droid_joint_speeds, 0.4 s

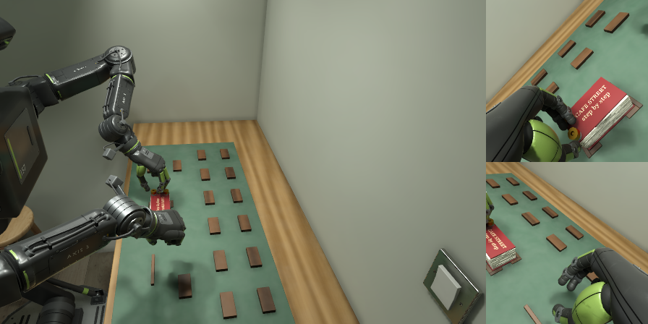R joints 103 73 -107 116 99 -44 19, 440 -223 949, -15 31 -94, 90 43 0, 26, tips 15 26 124, 24 67 125, 6 68 125, -10 40 66, -21 39 59. L joints 107 29 -115 128 51 -68 98, 410 45 906, 0 -1 -100, -98 22 0, 22, tips 15 -29 124, 24 -65 125, 7 -65 125, -10 -40 66, -21 -39 59. Torso joints 380. Base. Camera 482 -882 1587, 19 82 -53, 98 -19 6

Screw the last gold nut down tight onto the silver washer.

[0.00, 0.00, 0.00, 0.00, -0.01, 0.00, 0.01, 0.72, 0.000, 0.000, 0.000, 0.000, 0.000, 0.000, 0.000, 0.000, 0.000, 0.000, 0.000, 0.000, 0.000, 0.000, 0.000, -0.11, -0.64, 0.20, -0.47, 0.78, -1.12, 1.64, 0.78, 0.000, 0.000, 0.000, 0.000, 0.000, 0.000, 0.000, 0.000, 0.000, 0.000, 0.000, 0.000, 0.000, 0.000, 0.000, 0.000, 0.000, 0.000, 0.000]
